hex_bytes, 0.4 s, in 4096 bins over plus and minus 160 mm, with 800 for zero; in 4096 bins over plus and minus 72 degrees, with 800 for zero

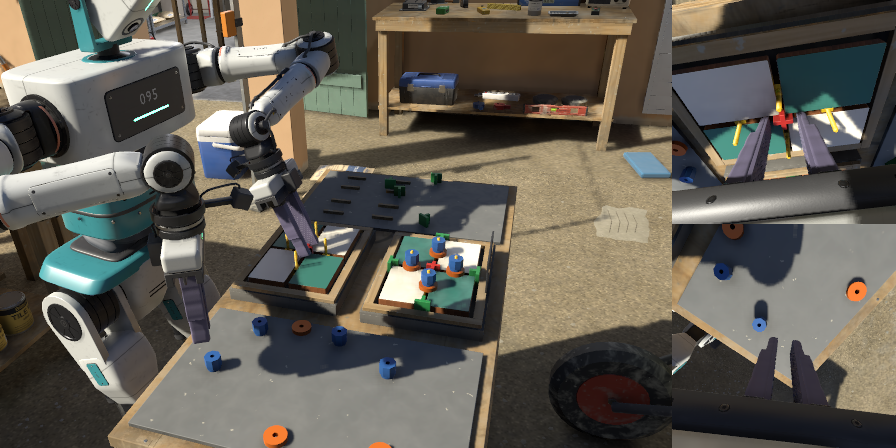R -221 533 670, 0 100 0, 19 0 -98, 18. L -85 605 1015, 36 92 -12, 31 1 95, 36. Camera 659, -2 48 88, 100 4 0

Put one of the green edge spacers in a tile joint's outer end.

800800800800800800DBF6FC8E86497F481D7F5C07
